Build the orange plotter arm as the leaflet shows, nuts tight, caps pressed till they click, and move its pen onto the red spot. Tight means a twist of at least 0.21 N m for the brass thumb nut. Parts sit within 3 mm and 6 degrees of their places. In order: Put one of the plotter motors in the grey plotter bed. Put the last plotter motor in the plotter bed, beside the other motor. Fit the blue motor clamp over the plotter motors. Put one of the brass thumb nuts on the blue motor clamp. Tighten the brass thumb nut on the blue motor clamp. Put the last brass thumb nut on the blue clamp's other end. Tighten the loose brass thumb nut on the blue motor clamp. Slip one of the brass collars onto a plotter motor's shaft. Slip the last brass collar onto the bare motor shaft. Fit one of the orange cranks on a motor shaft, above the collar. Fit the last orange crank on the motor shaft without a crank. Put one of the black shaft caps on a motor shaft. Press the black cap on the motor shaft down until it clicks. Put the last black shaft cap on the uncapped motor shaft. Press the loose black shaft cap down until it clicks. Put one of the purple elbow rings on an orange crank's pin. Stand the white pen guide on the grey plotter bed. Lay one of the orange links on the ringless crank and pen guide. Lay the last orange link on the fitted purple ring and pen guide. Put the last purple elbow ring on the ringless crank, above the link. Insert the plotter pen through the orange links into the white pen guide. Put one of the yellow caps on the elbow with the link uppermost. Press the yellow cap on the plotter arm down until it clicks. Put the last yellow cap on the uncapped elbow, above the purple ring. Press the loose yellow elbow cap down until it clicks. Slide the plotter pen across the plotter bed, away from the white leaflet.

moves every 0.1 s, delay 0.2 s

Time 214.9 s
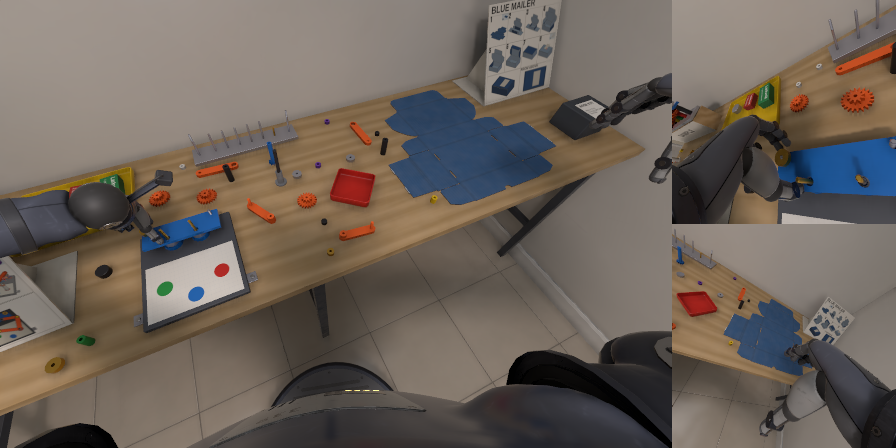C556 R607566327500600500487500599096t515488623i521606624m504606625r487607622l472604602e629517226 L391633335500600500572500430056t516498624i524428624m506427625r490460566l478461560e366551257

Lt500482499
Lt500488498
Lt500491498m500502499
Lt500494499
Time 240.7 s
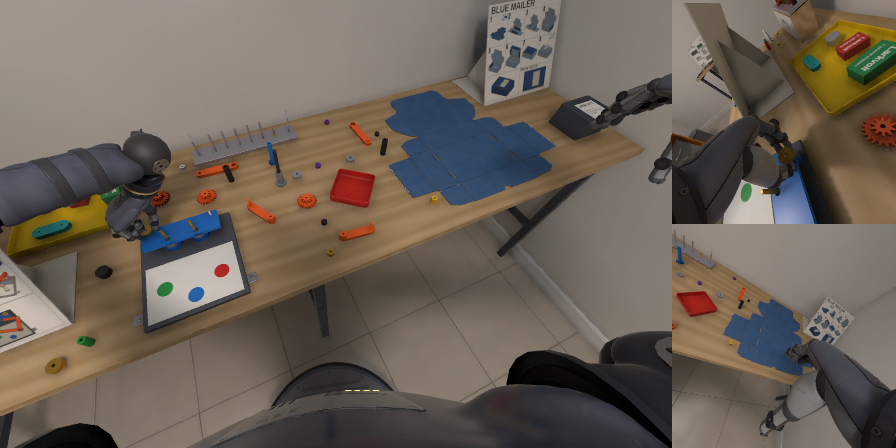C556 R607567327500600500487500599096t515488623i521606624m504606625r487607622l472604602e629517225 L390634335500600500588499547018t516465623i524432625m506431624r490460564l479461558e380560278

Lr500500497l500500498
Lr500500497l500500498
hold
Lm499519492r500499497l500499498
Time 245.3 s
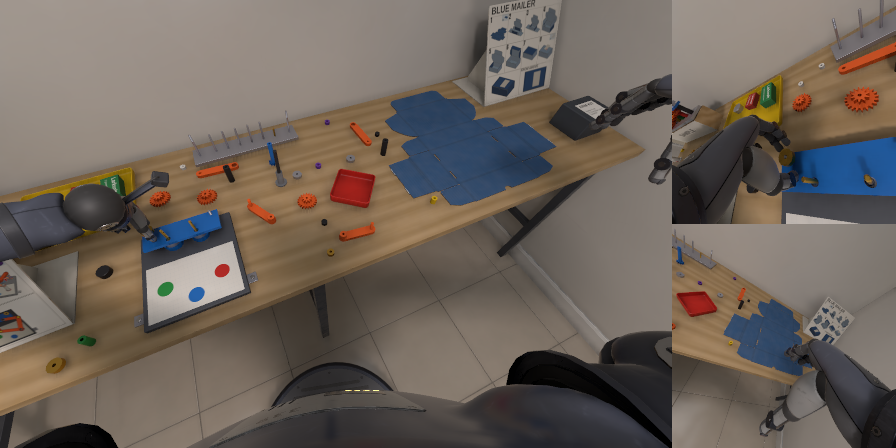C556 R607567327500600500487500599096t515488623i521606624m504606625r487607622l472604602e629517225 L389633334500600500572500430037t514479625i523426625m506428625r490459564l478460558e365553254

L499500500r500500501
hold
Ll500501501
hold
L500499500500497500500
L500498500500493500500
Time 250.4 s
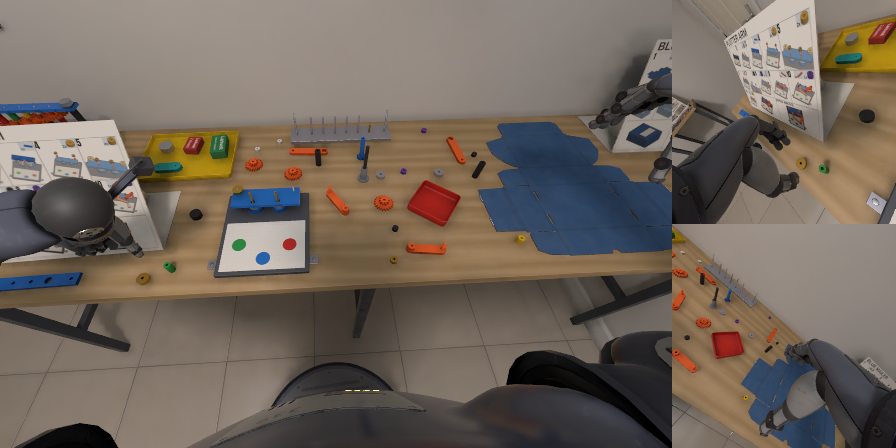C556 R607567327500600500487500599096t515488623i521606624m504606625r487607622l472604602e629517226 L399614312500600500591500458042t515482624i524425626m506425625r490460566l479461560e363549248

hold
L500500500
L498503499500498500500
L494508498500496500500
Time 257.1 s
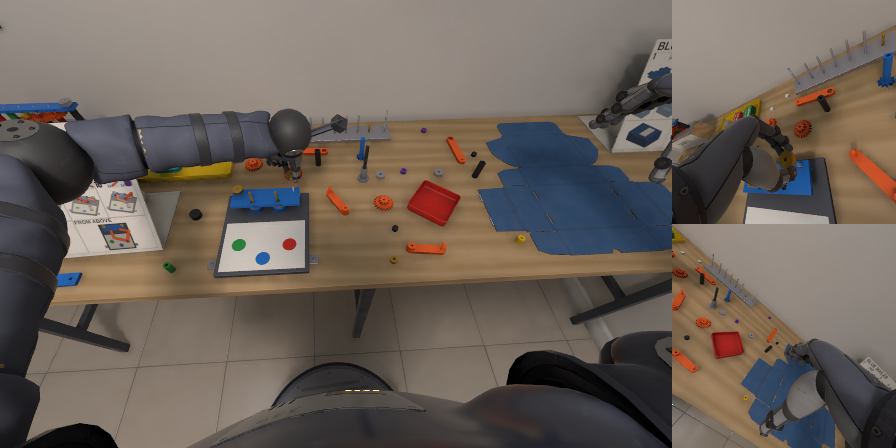C556 R607567327500600500487500599096t515488623i521606624m504606625r487607622l472604602e629517225 L473621368500600500543500410021t515473625i524438626m507436626r490457556l478458551e415554305

L499503499
L499506499
L498509500
L498511500
L499512500
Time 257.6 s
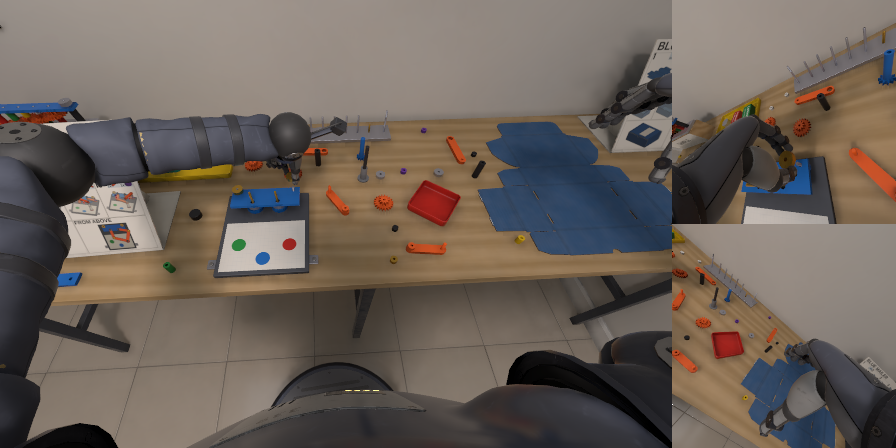C556 R607567327500600500487500599096t515488623i521606624m504606625r487607622l472604602e629517226 L472623368500600500543500410021t515473625i524438626m507436626r490457556l478458551e415555305

L500511500
L500509499
L500507499
L500504500
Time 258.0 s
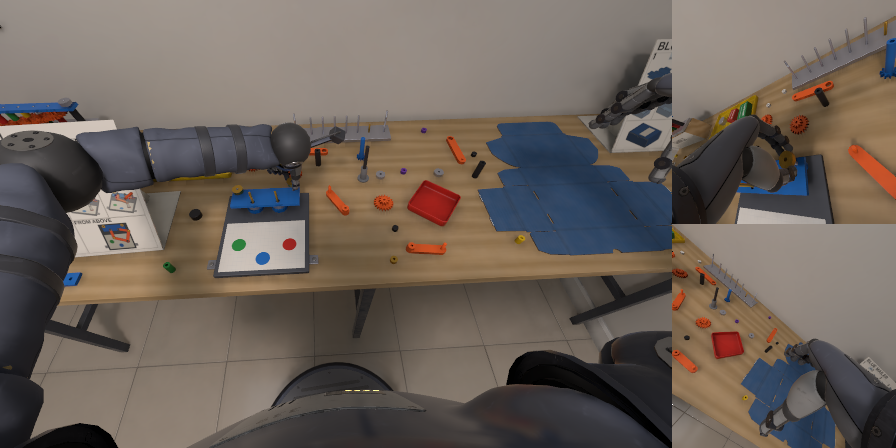C556 R607567327500600500487500599096t515488623i521606624m504606625r487607622l472604602e629517225 L472628368500600500543500410021t515473625i524438626m507436626r490457556l478458551e416558304

L500502501
L499501500
hold
hold
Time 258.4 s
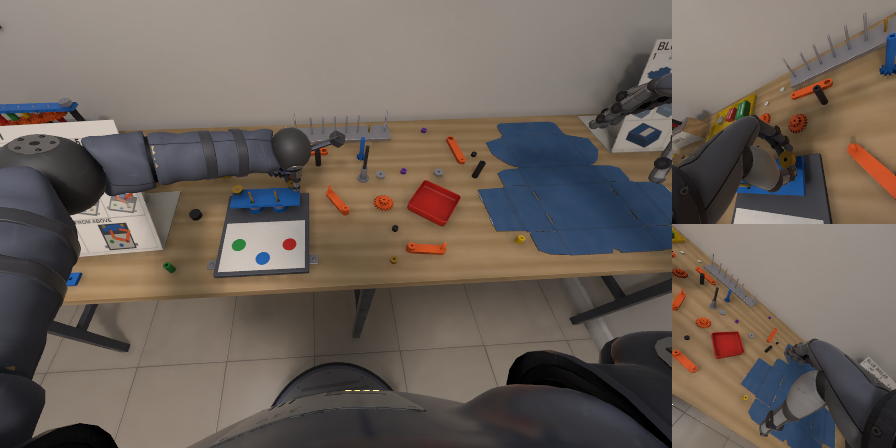C556 R607567327500600500487500599096t515488623i521606624m504606625r487607622l472604602e629517225 L472630368500600500543500410021t515473625i524438626m507436626r490457556l478458551e416559305

L500500499
L501500499
L501500500
L500501501
hold
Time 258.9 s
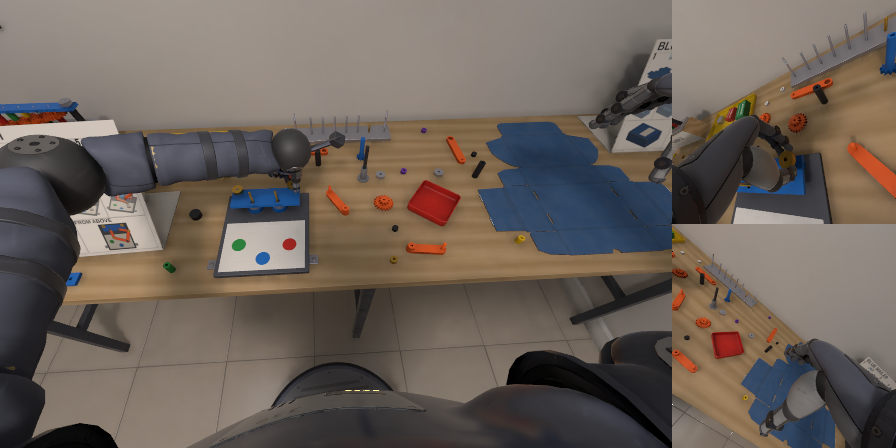C556 R607567327500600500487500599096t515488623i521606624m504606625r487607622l472604602e629517225 L472630368500600500543500410021t515473625i524438626m507436626r490457556l478458551e416559304

L499500500
hold
L500500499
L500501499
L500501500
Li500504499m499507497
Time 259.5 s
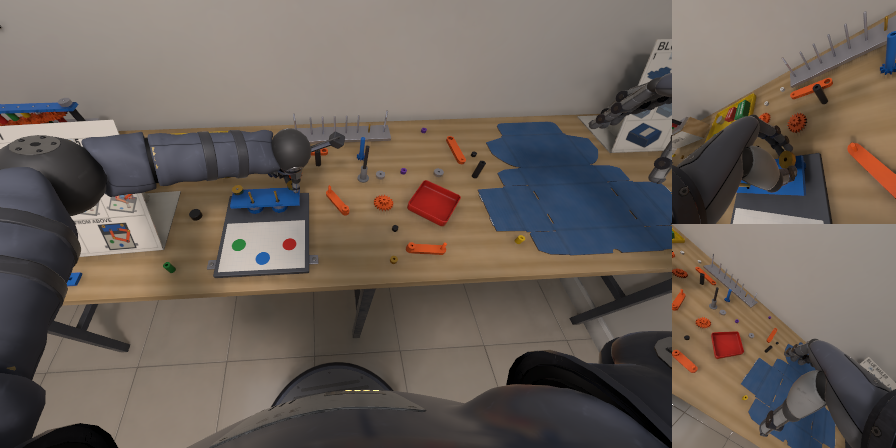C556 R607567327500600500487500599096t515488623i521606624m504606625r487607622l472604602e629517225 L472631368500600500543500410021t515473625i524438626m507436626r490457556l478458551e416559304

hold
hold
L500501500
L500503500
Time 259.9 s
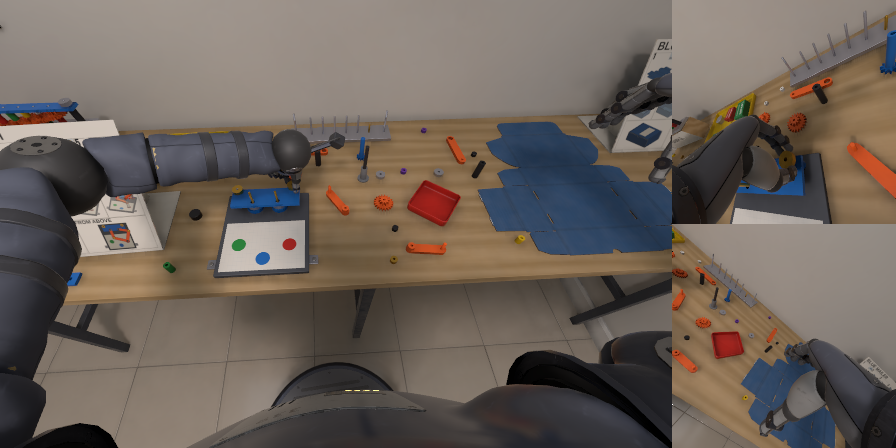C556 R607567327500600500487500599096t515488623i521606624m504606625r487607622l472604602e629517225 L472631368500600500543500410020t515473625i524438626m506436625r490457556l478458551e416559304

L500504499
L500503499
hold
hold
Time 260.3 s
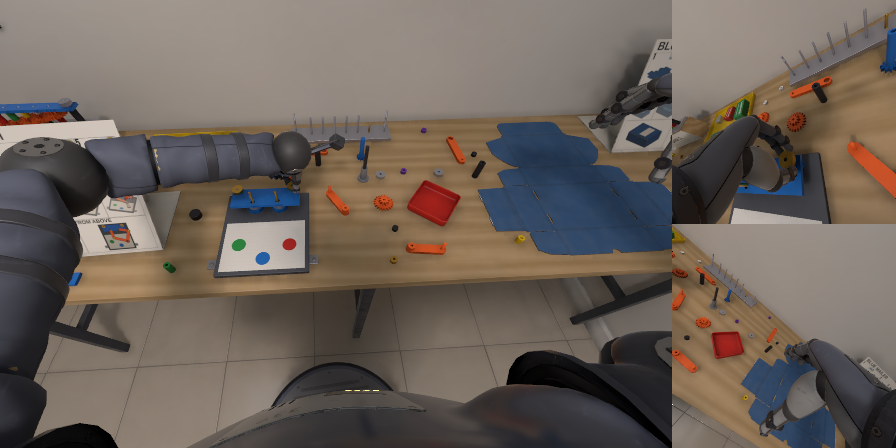C556 R607567327500600500487500599096t515488623i521606624m504606625r487607622l472604602e629517225 L472632368500600500543500410020t515473625i524438626m506436625r490457556l478458551e416560304

L500501500500511500500
L500501500500523500500
L500500499500527500500t500488497m500507497
L500500500500527500500t500487496i499504499m500508497
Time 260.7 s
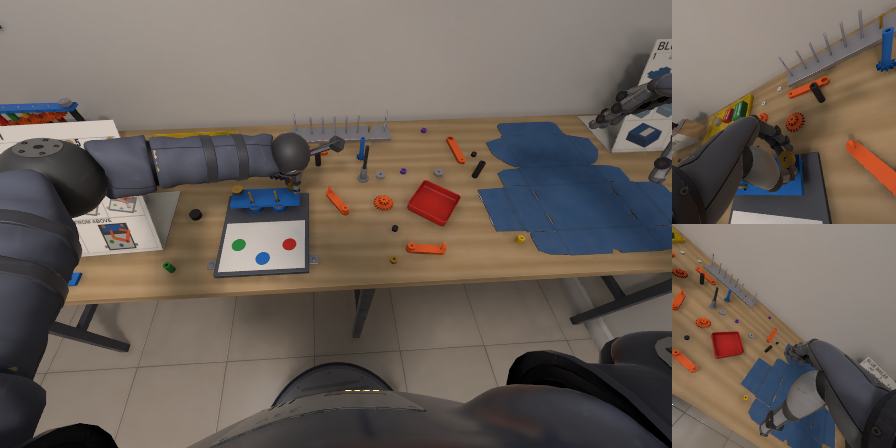C556 R607567327500600500487500599096t515488623i521606624m504606625r487607622l472604602e629517226 L472632368500600500541500409020t515472625i524438626m506436625r490457556l478458551e415560304

L500501500500527500500t500486495i499505498
L500500500500527499500t499486496
L500500500500527499500
L500500500500525500500t499488497i499503499
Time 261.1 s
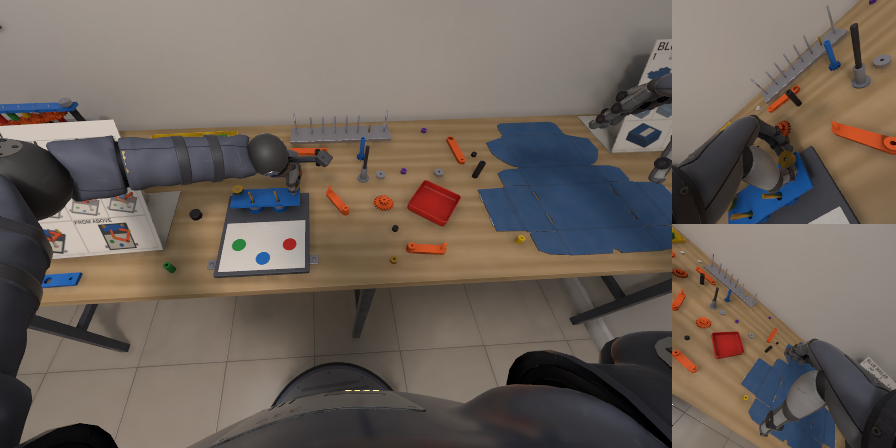C556 R607566327500600500487500599096t515488623i521606624m504606625r487607622l472604602e629517226 L472633368499600500501500400020t516472624i524438626m506437625r490457556l478458551e407557301

L500500500500516500500t499490498i499502500m500506498
hold
hold
hold
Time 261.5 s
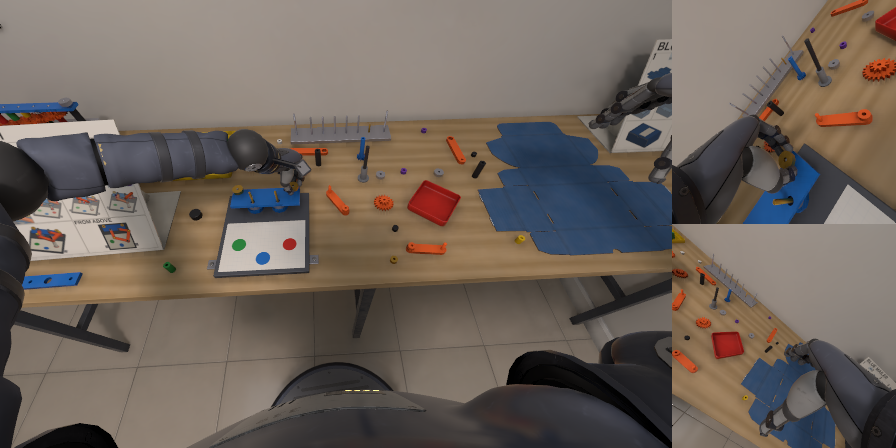C556 R607566327500600500487500599096t515488623i521606624m504606625r487607622l472604602e629517226 L472633368500600500462500407020t515473624i524438625m506437625r490457556l478458551e404555299

Lt499492498m500504498
Lt500497500i500501500m500502500
Lt500501500i500499500m500499500
Lt500502500i500498500m500498500
Lt500503500i500496500m500496500
Lt500504500i500495500m500496500
Lt500505500i500492500m500494500r500502503l500502504
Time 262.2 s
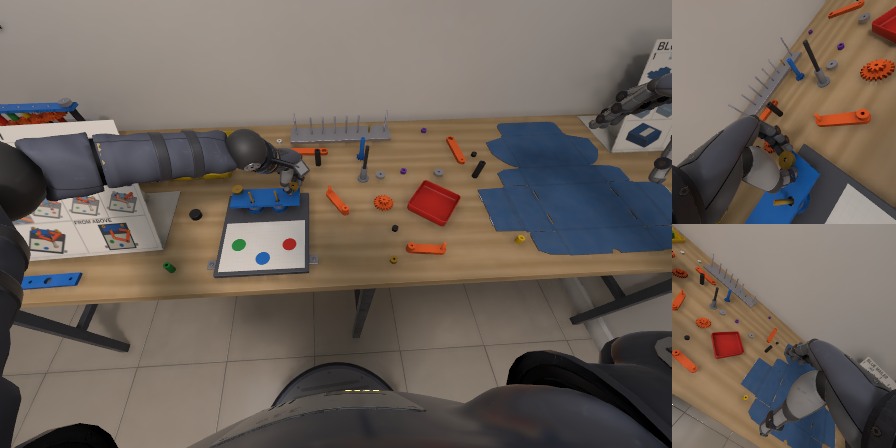C556 R607567327500600500487500599096t515488623i521606624m504606625r487607622l472604602e629517226 L472633368500600500462500408024t515475625i524437626m505435625r490457556l478458551e403555299

Lt500502500r500501503l500501503
Lm501497500r500502507l501502506
Lr500500504l501501504
Lr500500504l500500503
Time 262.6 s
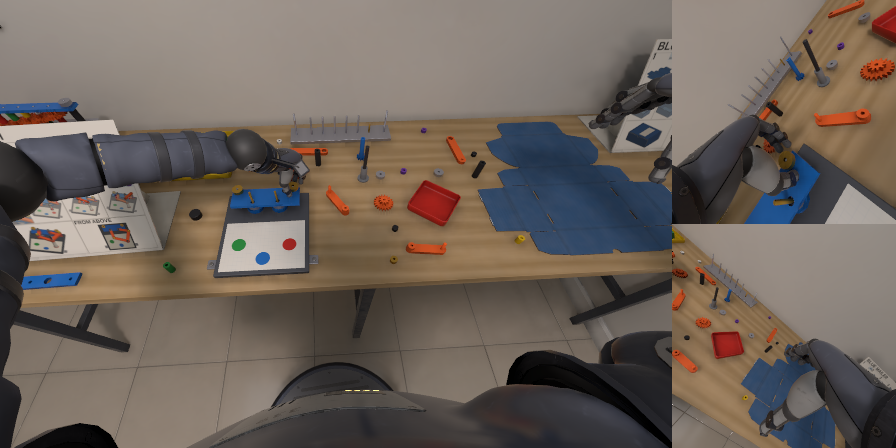C556 R607567327500600500487500599096t515488623i521606624m504606625r487607622l472604602e629517226 L472633368500600500462500408035t515479625i524429626m506429625r490458559l478460554e403555299

Lr500500502l500500502
Lr500500502l500500502
hold
Lr500501501
L500500501r500501501
L500501505
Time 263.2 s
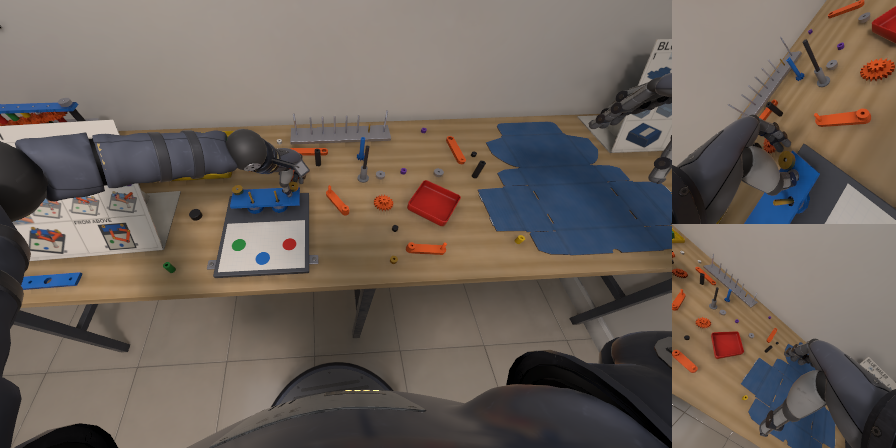C556 R607567327500600500487500599096t515488623i521606624m504606625r487607622l472604602e629517226 L472633368500600500462500408035t515479625i524428626m506428625r490459565l478461559e403555299

L500502508500499500500
L496502510500495500500
L492501511501491500500t499497499
L493500513501489500500t499494499
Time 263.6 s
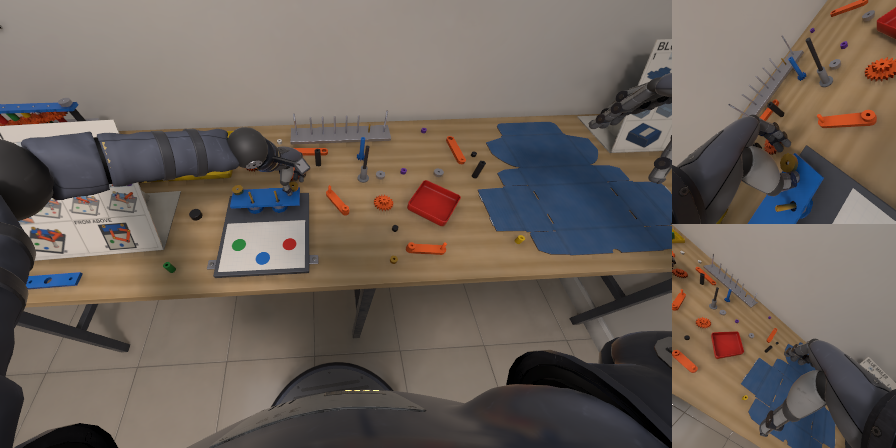C556 R607566327500600500487500599096t515488623i521606624m504606625r487607622l472604602e629517226 L472633370500600500463500407039t516482625i524428626m506428625r490460566l478461559e404556300

L496500516500488500500t499492499
L502500515500488500500t500490499
L508499511501488500500t502489499
L512499506501488500500t505490499
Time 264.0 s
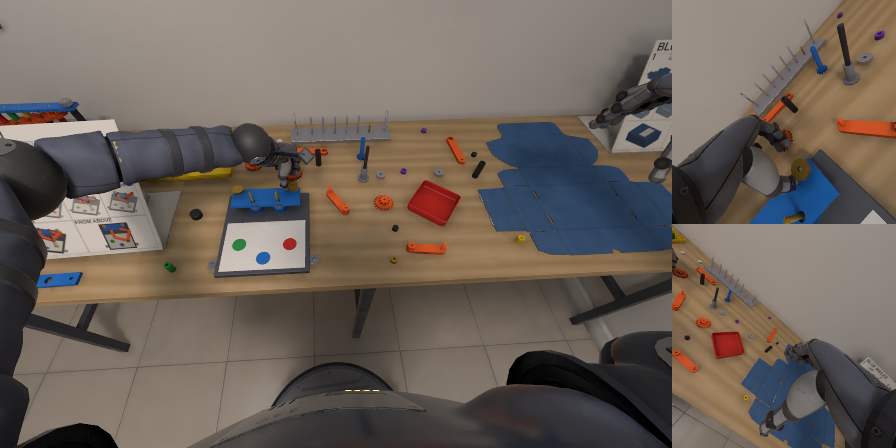C556 R607566327500600500487500599096t515488623i521606624m504606625r487607622l472604602e629517226 L469634376500600500480500402040t512484625i524428626m506428625r490460566l478461559e407557301

L515500500500488499500t507493499
L513500494500488499500t508498500
L509501489500488500500t507504501
L504501485500488500500t505507502
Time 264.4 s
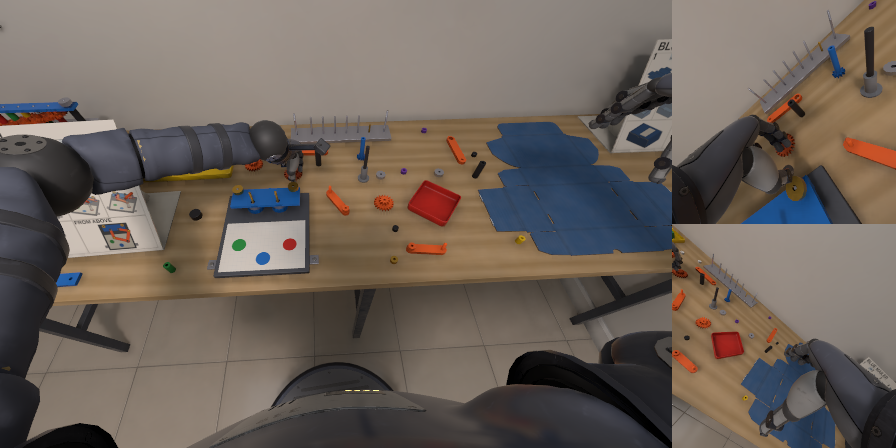C556 R607567327500600500487500599096t515488623i521606624m504606625r487607622l472604602e629517225 L473633378500600500498500400026t513469622i524428626m506428625r490460566l478461559e413558303

L498501484500488500500t502510502
L490501487500488501500t499510502
L486500491500489501500t497508501
L484500496500489500500t494507501
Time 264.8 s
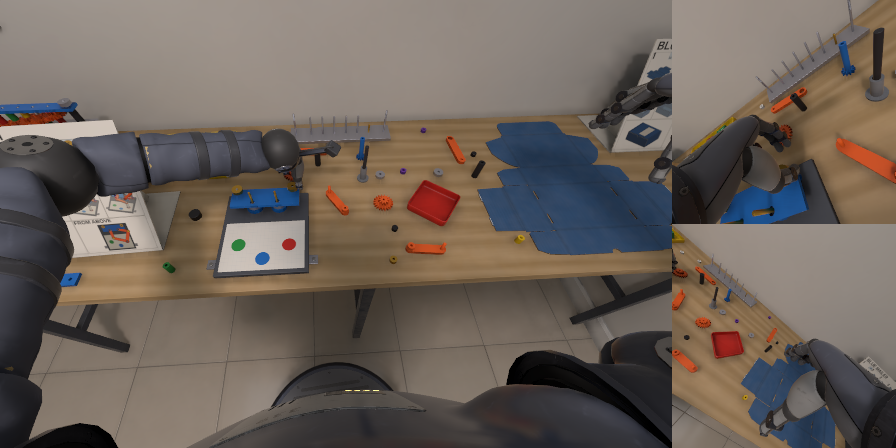C556 R607567327500600500487500599096t515488623i521606624m504606625r487607622l472604602e629517226 L474633372500600500516500401031t521474624i524428626m506428625r490460566l478461559e414559304

L482500501500488500500t492503500
L483500506500488500500t491499500
L487500510500489500500t492495499
L493500513500489500500t495492499
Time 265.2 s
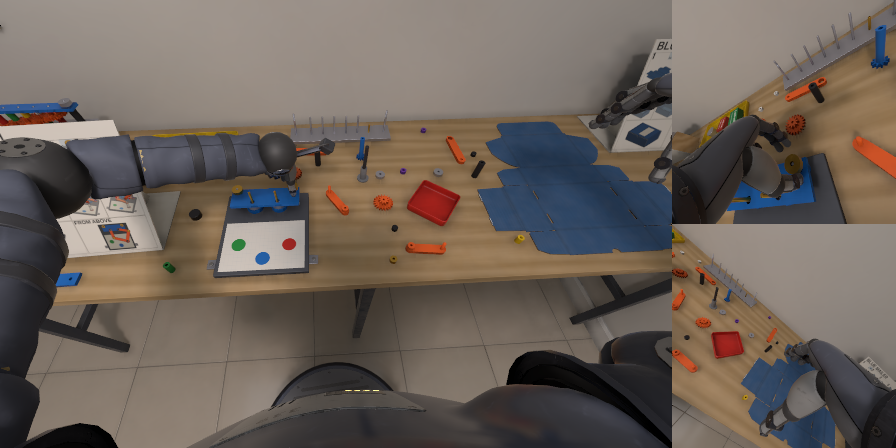C556 R607567327500600500487500599096t515488623i521606624m504606625r487607622l472604602e629517226 L469633370500600500531500405042t520485625i524428626m506428625r490460566l478461559e412559303

L500500514500488500500t499491499
L506499511500488501500t503492499
L510500507500489501500t505494500
L513499502500489500500t508497500
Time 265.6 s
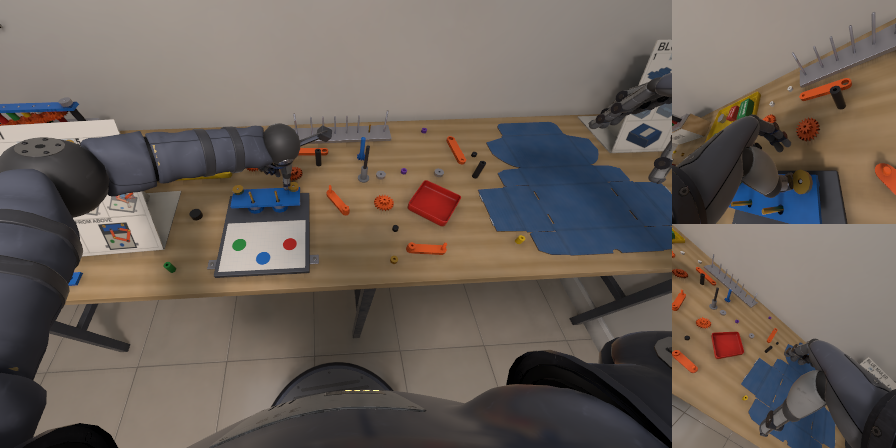C556 R607566327500600500487500599096t515488623i521606624m504606625r487607622l472604602e629517226 L465634376500600500549500413036t508479624i524428626m506428625r490460566l478461559e417560304

L515499496500488499500t510501501
L513500490500488500500t508505502
L509501486500489500500t505509502
L502501483500489500500t501512503
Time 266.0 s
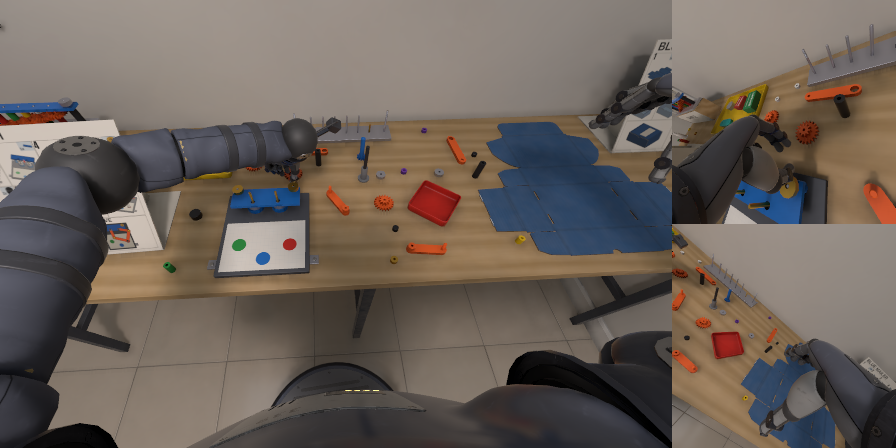C556 R607567327500600500487500599096t515488623i521606624m504606625r487607622l472604602e629517225 L469633376500600500564500423025t516468622i524428626m506428625r490460566l478461559e425561306

L496501483500488500500t497512502
L490501486500488500500t495510501
L485501490499489500500t493505500
L484500496499489500500t493500499
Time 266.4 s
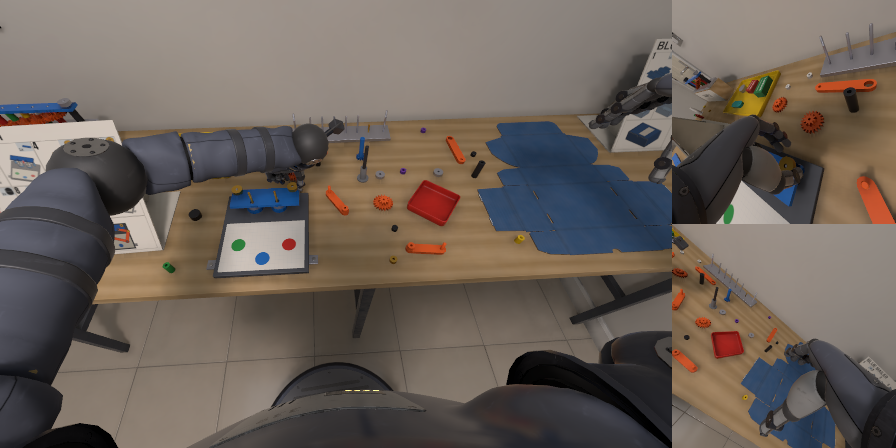C556 R607567327500600500487500599096t515488623i521606624m504606625r487607622l472604602e629517226 L470633369500600501577501436038t522481625i524428626m506428625r490460566l478461559e426562307

L485500502500488500500t495496499
L488500507500488500500t497493499
L492500510500488500500t501492500
L497499512500488501500t504490500
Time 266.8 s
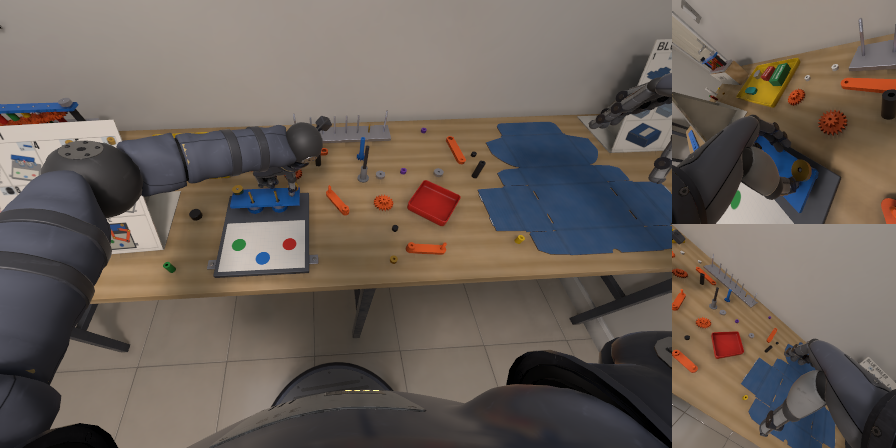C556 R607566327500600500487500599096t515488623i521606624m504606625r487607622l472604602e629517226 L464634368500600500587500451044t511487624i524428626m506428625r490460566l478461559e425563307

L504499513500489500500t508491500
L510500510501488500500t512494500
L515501505500488500500t512500501
L517501499500489500500t509505502
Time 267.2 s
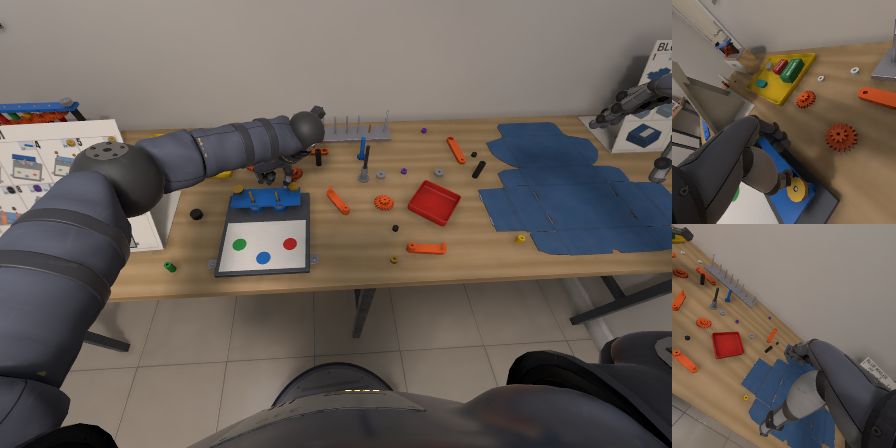C556 R607566327500600500487500599096t515488623i521606624m504606625r487607622l472604602e629517226 L462633373500600500594500467029t509473623i524428626m506428625r490460566l478461559e432564308

L516501493500489500500t505509502e519510498
L511501487500488500500t501510502e512512498
L507501485500489500500t497508501e506507499
L509500490500494500500t494506501
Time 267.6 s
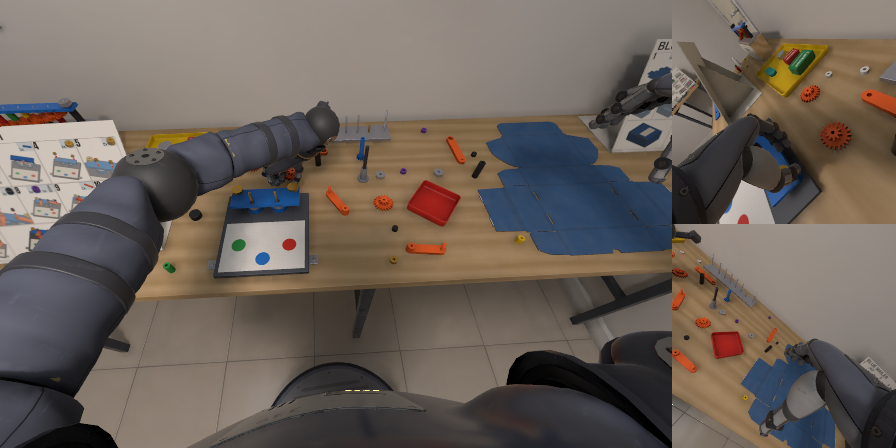C556 R607567327500600500487500599096t515488623i521606624m504606625r487607622l472604602e629517225 L468633371500600500599500484031t522474624i524428626m506428625r490460566l478461559e441567308

L510500495t493504500
L507500498t495500499
L503500500t497498499
hold
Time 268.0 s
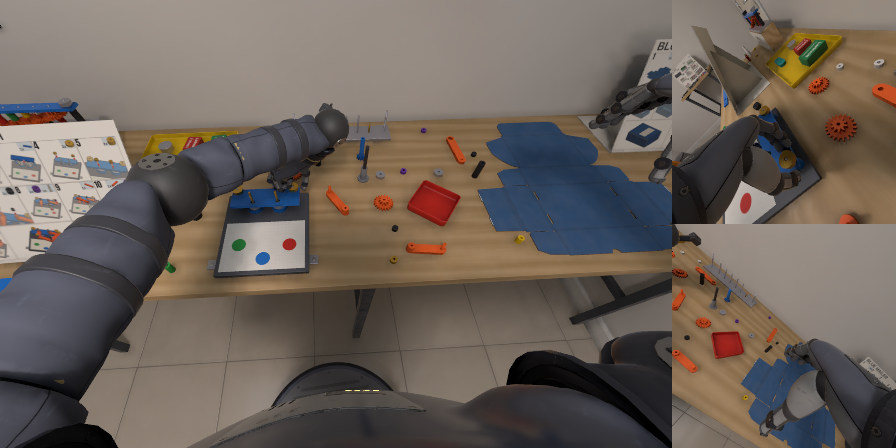C556 R607567327500600500487500599096t515488623i521606624m504606625r487607622l472604602e629517226 L471633368499600500600501492038t518481625i524428626m506428625r490460566l478461559e445568307

Lt499498500
hold
Lt500499500
hold
hold
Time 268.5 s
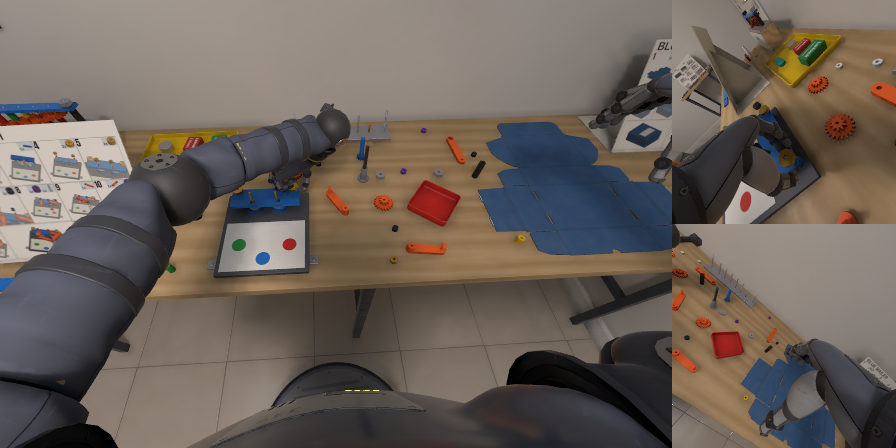C556 R607567327500600500487500599096t515488623i521606624m504606625r487607622l472604602e629517226 L472634368499600500600501492035t515478624i524428626m506428625r490460566l478461559e445568307

hold
L495499500
L490499500500500499500
L489500495
L489500490
L487500491
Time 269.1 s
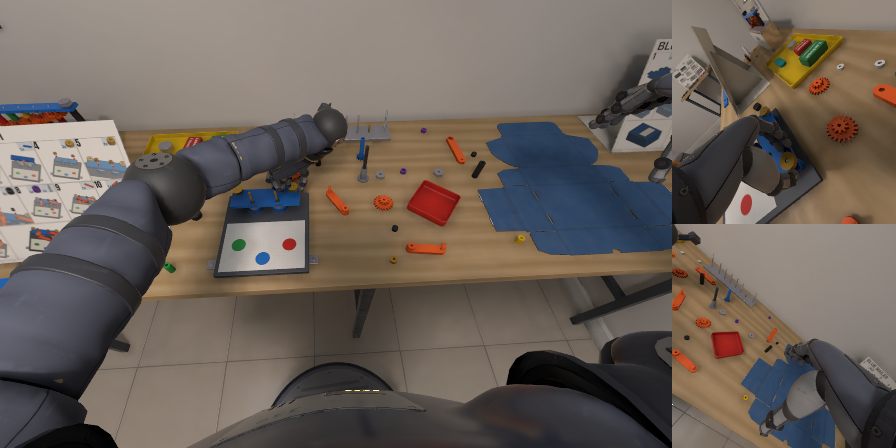C556 R607567327500600500487500599096t515488623i521606624m504606625r487607622l472604602e629517226 L470633368500600500600500492036t515479624i524428626m506428625r490460566l478461559e443568307

L484500496t499494500
L484500503t500492499
L485500510t502490499
L491500515t506489499
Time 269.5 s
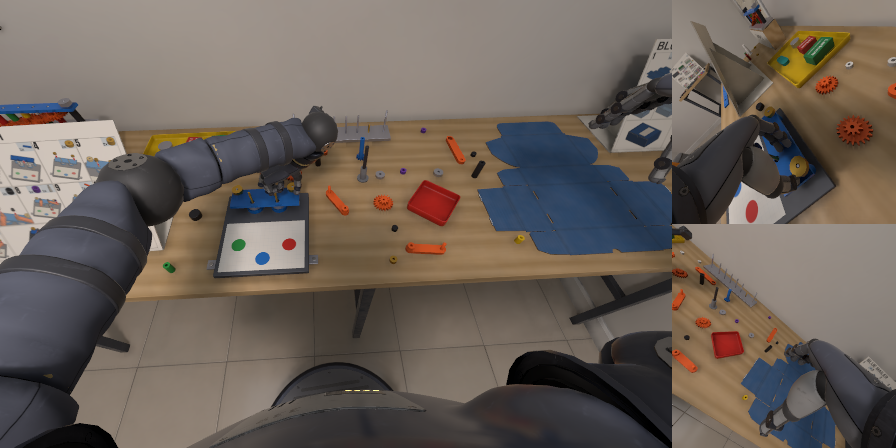C556 R607567327500600500487500599096t515488623i521606624m504606625r487607622l472604602e629517226 L466633365501600500600499492041t514484625i524428626m506428625r490460566l478461559e435568307

L498500516t508492500
L506500516t512495500
L513501511t510501501
L516501503t505504501
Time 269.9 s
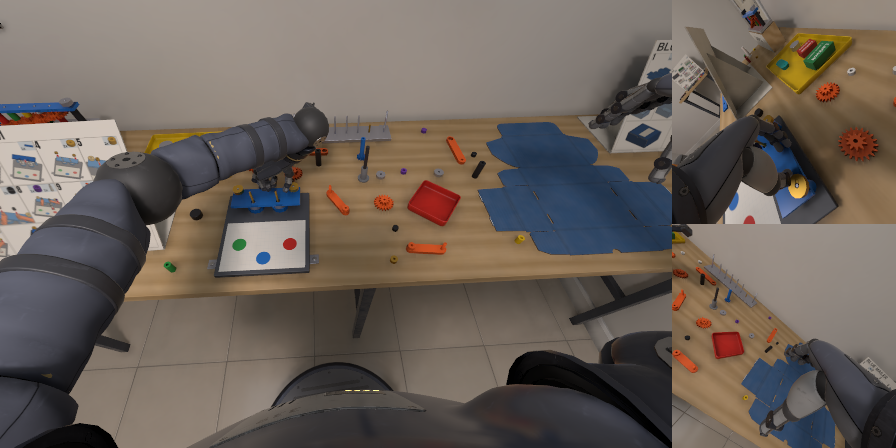C556 R607566327500600500487500599096t515488623i521606624m504606625r487607622l472604602e629517226 L462633369500600500600500492029t510472623i524428626m506428625r490460566l478461559e437568308

L516500496t502506501
L512500490t498507501
L506501487t496507501
L499501485t493506501
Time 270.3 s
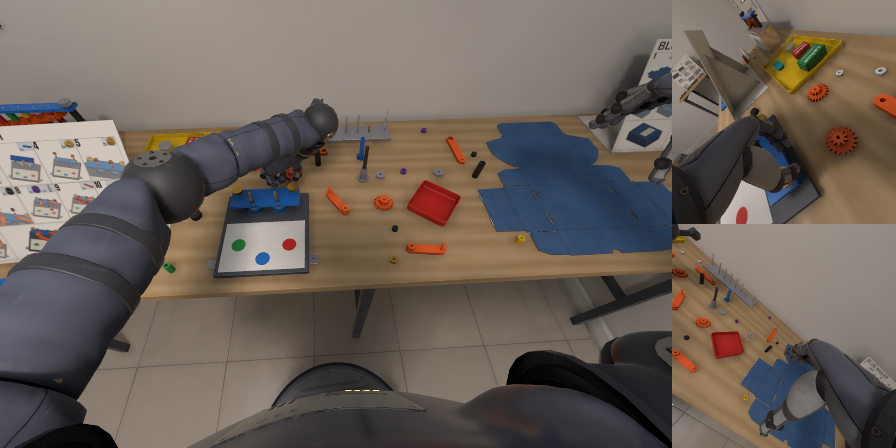C556 R607567327500600500487500599096t515488623i521606624m504606625r487607622l472604602e629517225 L467633371500600500600500492029t522472624i524428626m506428625r490460566l478461559e444567308

L493500485t492503500
L488500490t491499500
L484500496t492495499
L483500503t496493499
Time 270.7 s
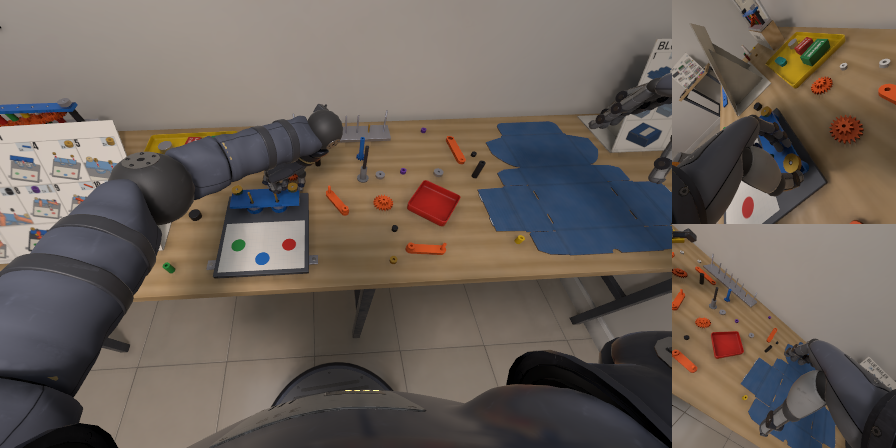C556 R607567327500600500487500599096t515488623i521606624m504606625r487607622l472604602e629517225 L468633366500600500600500492041t520484625i524428626m506428625r490460566l478461559e438568307

L485500510t499491499
L492500514t504492499
L498499516t508492500
L506500516t512496501
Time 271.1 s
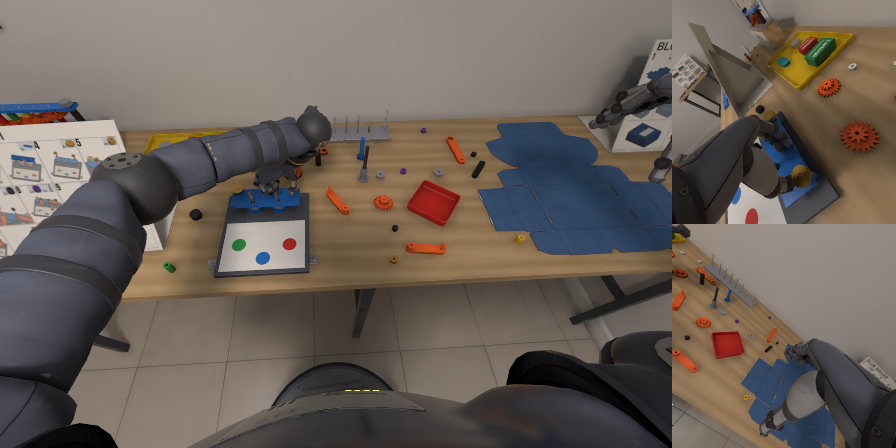C556 R607566327500600500487500599096t515488623i521606624m504606625r487607622l472604602e629517226 L463634366501600500600499492039t506482624i524428626m506428625r490460566l478461559e434568307

L512500512t513502502
L516501505t510507502
L517501498t506510502
L513501490t501511502
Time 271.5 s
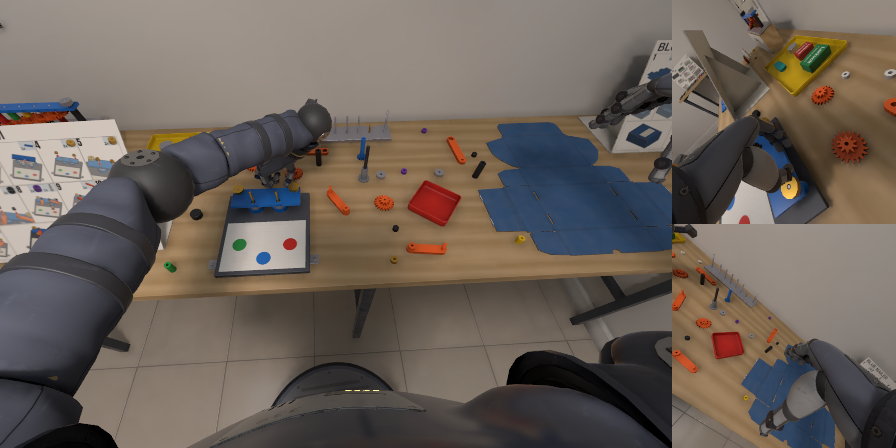C556 R607566327500600500487500599096t515488623i521606624m504606625r487607622l472604602e629517226 L464633372500600500600500492025t514468622i524428626m506428625r490460566l478461559e441567308

L508501486t498511502
L499500485t495507501
L493500487t494503500
L488500492t494499499
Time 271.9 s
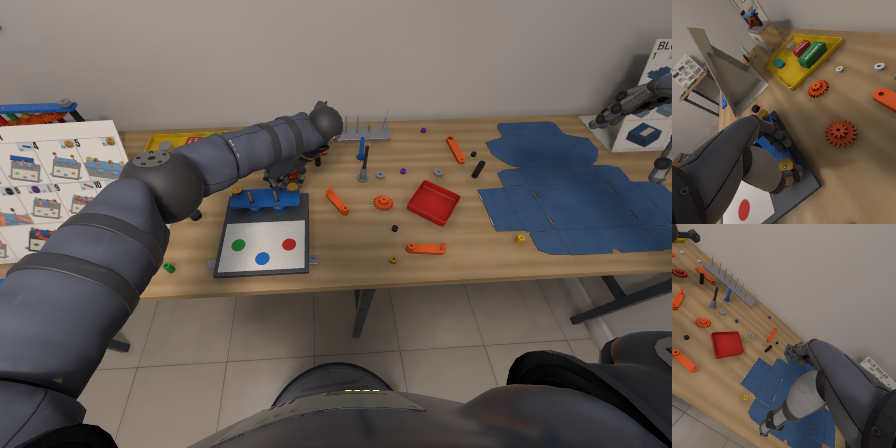C556 R607567327500600500487500599096t515488623i521606624m504606625r487607622l472604602e629517225 L469633369500600500600500492036t522479625i524428626m506428625r490460566l478461559e442567308

L485500497t495496499
L484499503t497493499
L486499509t500490499
L491500514t503488499
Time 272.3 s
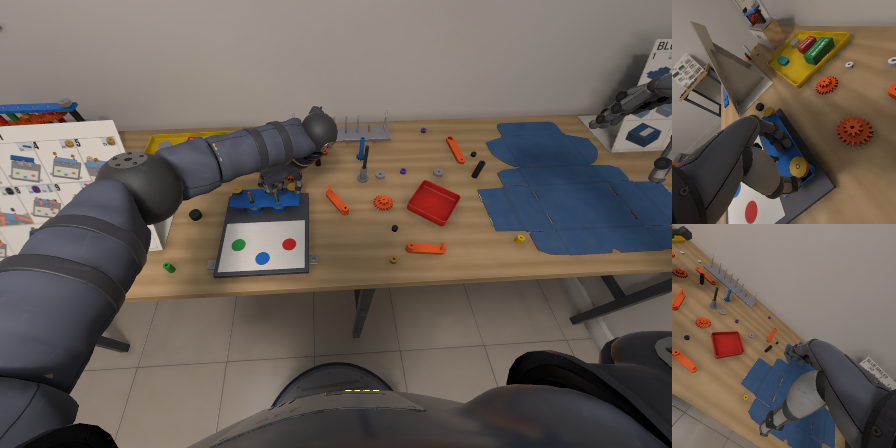C556 R607567327500600500487500599096t515488623i521606624m504606625r487607622l472604602e629517226 L465633365500600500600500492044t514488625i524428626m506428625r490460566l478461559e435568307

L497499518t508487500
L505500517t512490500
L510499514t517493501
L516499508t517502502
